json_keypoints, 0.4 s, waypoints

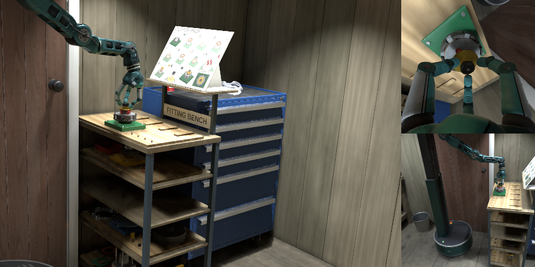R 610 -23 967, -11 28 -95, -33 89 30, 39, tips 0 -28 152, 24 14 152, -24 14 152. Base. Camera -872 -1739 1395, 74 63 -24, 66 -75 6
{"arm": {"points": [622.9, -56.0, 1081.5, 619.5, -49.2, 958.1, 599.8, 3.6, 975.7], "thumb": [0.0, -27.8, 152.0], "index": [24.2, 14.0, 152.3], "middle": [-23.8, 13.8, 152.4]}, "base": [0.0, 0.0, 0.000]}

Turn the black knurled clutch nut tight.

{"arm": {"points": [643.9, -33.6, 1082.4, 637.7, -31.6, 959.0, 583.7, -14.2, 976.3], "thumb": [0.0, -27.9, 151.9], "index": [23.2, 13.6, 151.5], "middle": [-24.2, 13.8, 152.5]}}
